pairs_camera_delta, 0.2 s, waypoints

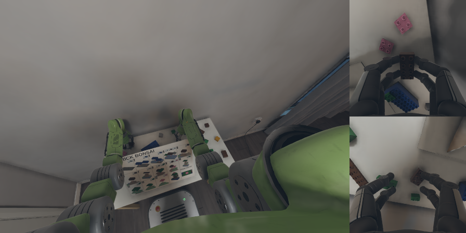R 61 144 937, -1 59 81, -84 43 -33, 57, tips 19 -36 147, 18 36 147, -18 36 147, -18 -36 147. L -333 201 915, 0 59 81, 2 -81 59, 25, tips 18 18 146, 18 -22 146, -18 -21 146, -18 20 146. Base. Camera 907, 0 -59 -81

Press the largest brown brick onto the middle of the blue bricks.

R: position x=+0 y=+0 z=+0 grip=+1 thumb thumb_x=+0 thumb_y=+0 thumb_z=+0 index index_x=+0 index_y=+0 index_z=+0 middle middle_x=+0 middle_y=+0 middle_z=+0 ring ring_x=+0 ring_y=+0 ring_z=+0 | L: position x=+45 y=-8 z=-22 rotation rx=-0.5 ry=-6.5 rz=-8.9 grip=-15 thumb thumb_x=+0 thumb_y=-30 thumb_z=-16 index index_x=+0 index_y=+42 index_z=-23 middle middle_x=+0 middle_y=+41 middle_z=-23 ring ring_x=+0 ring_y=-39 ring_z=-23 | base forward=+0 left=+0 turn_left=+0.0
